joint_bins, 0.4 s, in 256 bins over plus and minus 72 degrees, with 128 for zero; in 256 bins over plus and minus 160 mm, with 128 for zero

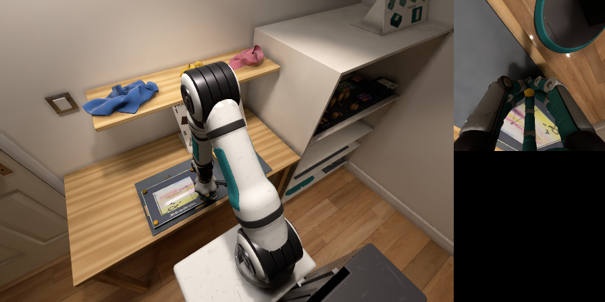R joints 2 39 129 0 12 -89, 435 -13 46, 0 0 -100, 5 100 0, 16, tips 0 -16 146, 14 -5 147, 10 12 146, -9 14 146, -16 -5 146. Torso joints 769. Base. Head -32 50. Camera 7 146 911, 54 -34 -77, -53 -85 0

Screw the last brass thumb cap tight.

128 128 128 126 128 211 1 128 128 128 128 128 128 128 128 128 128 128 128 128 128 128 128 128 128 128 128 128
